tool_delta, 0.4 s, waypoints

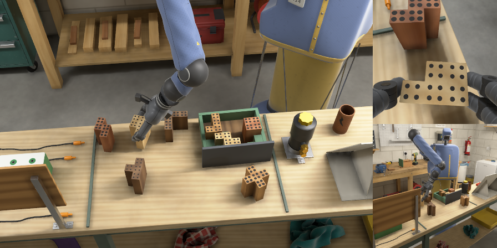R -193 1169 926, -51 85 13, 26 1 97, 77, tips 0 -50 176, 15 49 178, -15 49 178. Base. Camera 1258, -2 78 62, 100 3 0

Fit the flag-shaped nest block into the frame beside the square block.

R508501486500500500485t500524496i500480497m500481497 B500500500
